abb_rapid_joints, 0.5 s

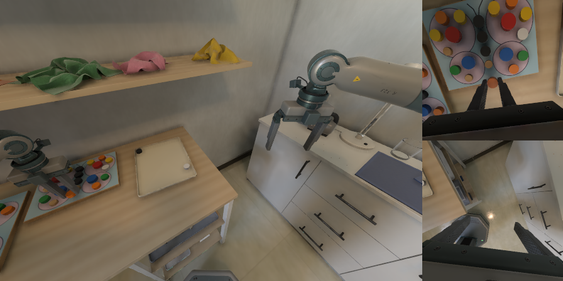R joints 106 53 -88 117 -75 98 -115, 515 -270 240, 0 0 -100, 0 -100 0, 128. L joints 59 90 -66 113 -92 83 -130, 424 568 64, 0 -1 -100, 46 -89 0, 30. Torso joints 632. Base. Camera 139 2 586, 76 1 -65, 1 -100 0
T_ROB_R: MoveAbsJ [105.6,52.7,-88.4,116.8,-75.2,98.0,-114.6], vmax, fine, tool0;
T_ROB_R: g_MoveTo 128.0;
T_ROB_L: MoveAbsJ [59.5,90.2,-66.4,112.9,-92.4,83.4,-129.6], vmax, fine, tool0;
T_ROB_L: g_MoveTo 30.3;
Set_torso [631.7];
Set_base [0.0,0.0,0.0];

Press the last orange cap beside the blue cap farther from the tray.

T_ROB_R: MoveAbsJ [105.7,52.6,-88.4,116.7,-75.1,98.2,-114.6], vmax, fine, tool0;
T_ROB_L: MoveAbsJ [59.3,95.4,-69.5,105.4,-90.2,79.6,-141.2], vmax, fine, tool0;
T_ROB_L: g_MoveTo 0.3;
Set_torso [630.6];
